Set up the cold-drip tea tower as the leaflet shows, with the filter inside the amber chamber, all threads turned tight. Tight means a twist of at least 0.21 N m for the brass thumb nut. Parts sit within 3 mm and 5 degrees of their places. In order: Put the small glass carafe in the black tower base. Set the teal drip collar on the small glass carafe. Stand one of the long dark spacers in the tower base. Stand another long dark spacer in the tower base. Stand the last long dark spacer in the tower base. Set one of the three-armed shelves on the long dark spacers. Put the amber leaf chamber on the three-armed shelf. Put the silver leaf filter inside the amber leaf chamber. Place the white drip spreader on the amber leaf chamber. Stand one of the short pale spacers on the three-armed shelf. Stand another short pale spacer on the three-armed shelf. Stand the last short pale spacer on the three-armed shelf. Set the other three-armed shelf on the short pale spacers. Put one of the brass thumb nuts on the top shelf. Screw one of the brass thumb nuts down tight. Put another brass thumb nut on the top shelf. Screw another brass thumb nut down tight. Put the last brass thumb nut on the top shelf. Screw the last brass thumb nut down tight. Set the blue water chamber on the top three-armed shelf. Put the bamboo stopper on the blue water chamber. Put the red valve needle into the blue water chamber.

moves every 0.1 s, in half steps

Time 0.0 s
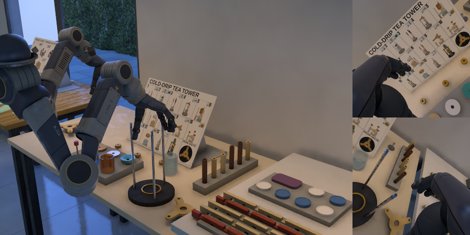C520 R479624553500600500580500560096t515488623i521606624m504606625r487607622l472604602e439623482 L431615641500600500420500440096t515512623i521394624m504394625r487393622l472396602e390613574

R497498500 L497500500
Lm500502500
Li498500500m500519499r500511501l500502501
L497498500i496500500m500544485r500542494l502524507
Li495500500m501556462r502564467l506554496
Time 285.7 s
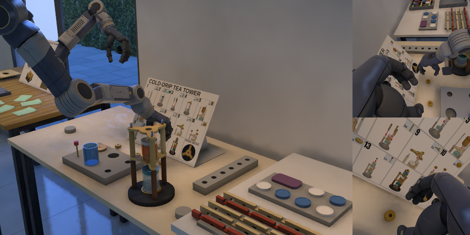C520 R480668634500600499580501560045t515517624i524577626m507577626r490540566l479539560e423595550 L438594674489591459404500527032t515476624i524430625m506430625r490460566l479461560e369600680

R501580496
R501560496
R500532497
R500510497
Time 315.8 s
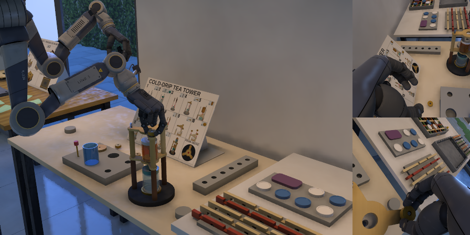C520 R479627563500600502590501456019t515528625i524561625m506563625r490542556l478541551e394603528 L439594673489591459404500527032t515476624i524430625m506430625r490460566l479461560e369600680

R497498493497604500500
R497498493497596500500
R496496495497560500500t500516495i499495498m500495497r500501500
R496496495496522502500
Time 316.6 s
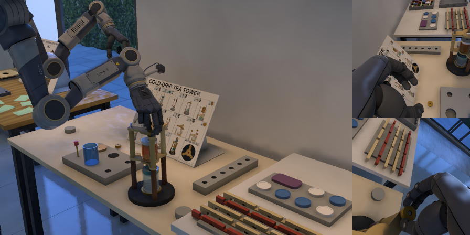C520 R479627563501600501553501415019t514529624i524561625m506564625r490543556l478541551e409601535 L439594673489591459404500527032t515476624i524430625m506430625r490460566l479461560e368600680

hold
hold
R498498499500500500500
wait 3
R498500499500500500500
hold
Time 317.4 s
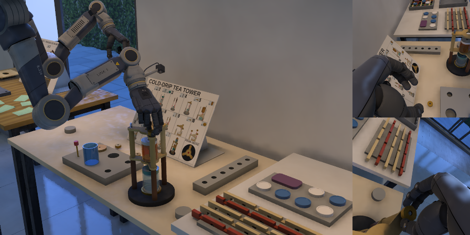C520 R479627563501600502552501415019t514529624i524561625m506564625r490543556l478541551e409601536 L439594673489591459404500527032t515476624i524430625m506430625r490460566l479461560e369600680

Rt503516496m500493498
hold
R498498499
R497498498500496500500t501509498i499497499m500496499
R498498496497490500500t500501500i500499500m500499500
R497498493496470502500t499499500i500501500m500501500
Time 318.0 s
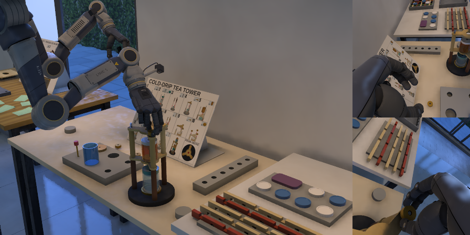C520 R479627563501600501556500417020t515528625i524561625m506564625r490543556l478541551e408601535 L439594673489590459404500527032t515476624i524430625m506430625r490460566l479461560e369600680

R497498493497434500500t499498500i500503500m500503500
R495498497500406500500t499498499i500504500m500505500e423514467
R497498498500396500500t499498499i500504500m500503500
R498500499500396500500t499499499e438500463
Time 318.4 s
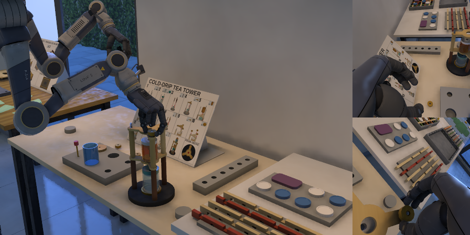C520 R479626562499600500593501464027t515524624i524565625m506568625r490543556l478541551e394603529 L439594673489590459404500527032t515476624i524430625m506430625r490460566l479461560e369600680

R499500502501396498500t500499500i500503500m500501500r500498502l500499502
R499498502501394498500i500503500r500497504l501497503e487466425
R497498500501394498500r500498507l501498505
R496498499502396501500t501501500
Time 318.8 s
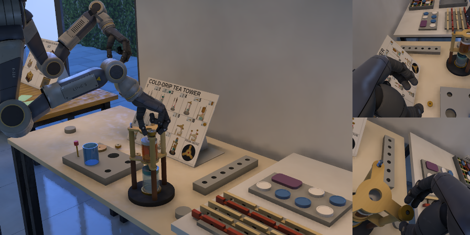C520 R479627562500600499591501541030t514523624i524568625m506569625r490540560l479539554e391597515 L439594673489590459404500527032t515476624i524430625m506430625r490460566l479461560e369600680

R496498499502396501500r500500504
R497498500503396500500l500500502
R499498502503396500500i500501500r500500502
R498496503503394500500r500500502l500500502
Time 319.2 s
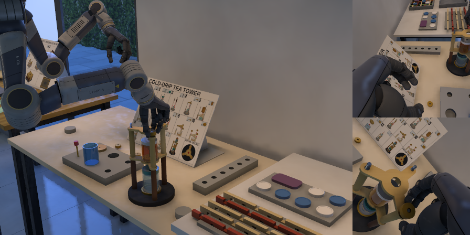C520 R479627562500600499536501593030t515524624i524569625m506569625r490540564l478539557e404584504 L439594673489591459404500527032t515476624i524430625m506430625r490460566l479461560e369600680

R498496503502394501500r500500502
R499496502502396501500l501500502
R497496500502396501500e597448537
R496498502500396500500
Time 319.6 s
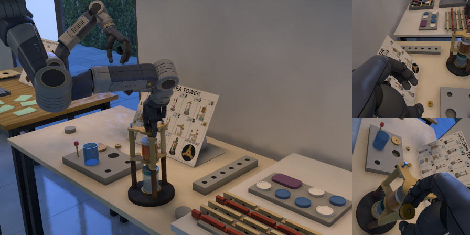C520 R479627562500600500459500591030t515524624i524570625m506569625r490540566l479539560e424574509 L439594673489591459404500527032t515476624i524430625m506430625r490460566l479461560e369600680

R497498500500396500500
R497498500500396500500e574454562
R497498500500396500500
R497498500500416500500
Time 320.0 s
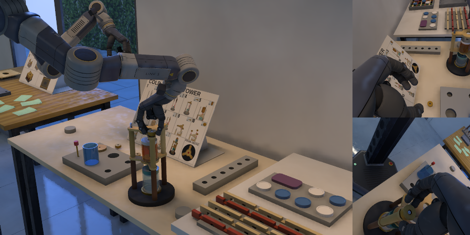C520 R479627562500600500406500535030t515524624i524570625m506569625r490540566l479539560e440564521 L439594673489591459404500527032t515476624i524430625m506430625r490460566l479461560e369600680

R497498500500458500500
hold
hold
hold
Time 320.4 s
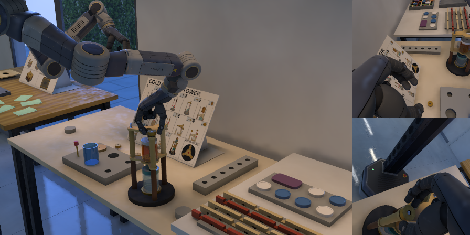C520 R479626562499600500401499517030t515524624i524570625m506569625r490540566l479539560e442563524 L439594673489591459404500527032t515476624i524430625m506430625r490460566l479461560e369600680

hold
Rt500503500i500498500m500497500
Rt500505500i500496500m500495500
hold
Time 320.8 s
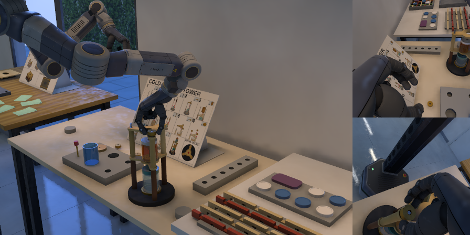C520 R479626562499600500402499518026t515526624i524568625m506567625r490540566l479539560e442563524 L439594673489591459404500527032t515476624i524430625m506430625r490460566l479461560e369600680

Rt500504500i500496500m500495500
Rt500499500i500496501m500500499
hold
Ri500495500m500501500
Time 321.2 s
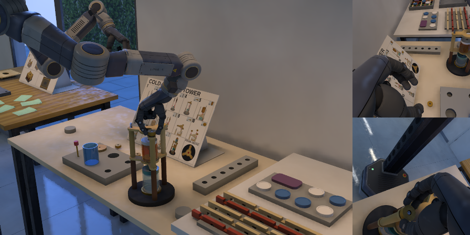C520 R479626562499600500402499518023t515527624i524564626m507566625r490540566l479539560e442563524 L439594673489591459404500527032t515476624i524430625m506430625r490460566l479461560e369600680

hold
Rt500505499m500498500l500500499
Rt500508499i499496499m500497499r500500497l500500498
Rl500500497
R497498500500514500500t501507498i499495498m500497498r500500497
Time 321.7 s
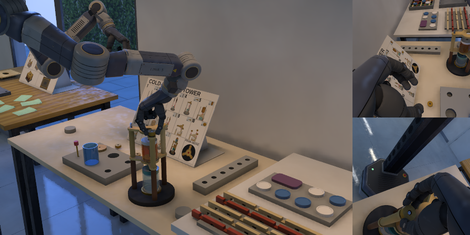C520 R479626562499600500402499519020t515529624i524562626m507566625r490540564l479539557e442563524 L439594673489591459404500527032t515476624i524430625m506430625r490460566l479461560e369600680

R497500500500532500500t501508498m499496498r500500497l501501497e489504485
R497500500501560498500t501509497i499494498r500500497
R497498500500586497500l501501498
R497498500500598500500t501508498r500500497l500500498e439536444
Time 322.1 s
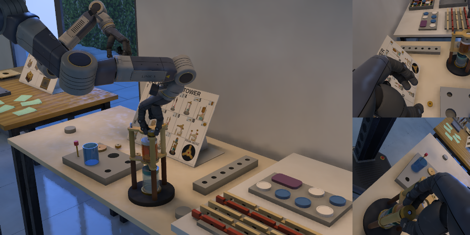C520 R479627562500600500424501565019t515529624i524562625m506566625r490540561l479540555e435567517 L439594673489591459404500527032t515476624i524430625m506430625r490460566l479461560e369600680

R499498502500600500500l500500498
R500498500500602500500
R500498500501602498500r500501498l500501498e413546457
R500498500501602498500t501509498i498493498m500495499r500501498
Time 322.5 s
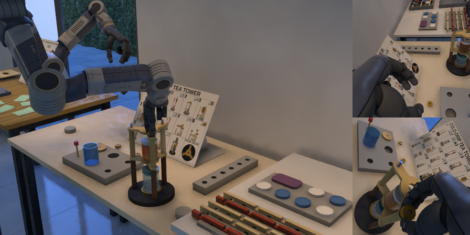C520 R479627562500600500490500599019t515529624i525562626m506566625r490541558l479540552e418577506 L439594673489591459404500527032t515476624i524430625m506430625r490460566l479461560e368600680

R501498498500602500500t501511497m500494498
R501500498500602500500t501512497i498492497r500501499l500501499e416542494
R501500498500602500500i498491497
R501500498498602499500r500501499
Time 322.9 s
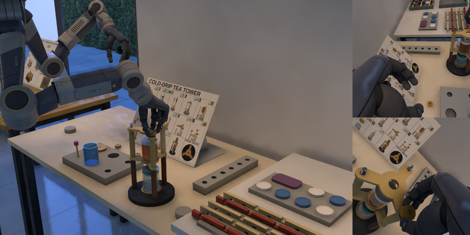C520 R479627563499600500562500579019t516529624i524562625m506565625r490542557l478541551e399586505 L439594673489591459404500527032t515476624i524430625m506430625r490460566l479461560e368600680

R501500498498602499500r499501499
R502498497498600499500
R501498496498600499500
R501498496498602499500
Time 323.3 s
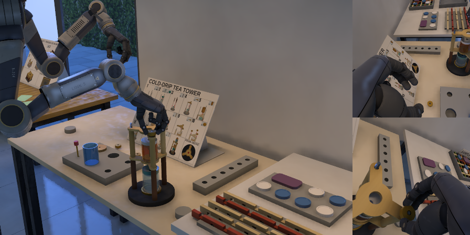C520 R479627563500600501599500515019t516528624i524561625m506564625r490542556l478542551e390598517 L439594673489591459404500527032t515476624i524430625m506430625r490460566l479461560e369600680

R501498496497604500500e521534571
R499500494497604500500t500514496i498493498m500497499
R499500494497602500500e571500538
R499500494499602502500
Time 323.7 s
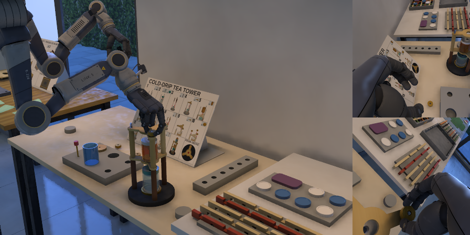C520 R479627563500600501581500442019t515528624i524561625m506564625r489542556l478542551e397603530 L439594673489591459404500527032t515476624i524430625m506430625r490460566l479461560e369600680

R499498494497598500500
R496498495497564500500
R496498495496526502500
R496498495498506503500
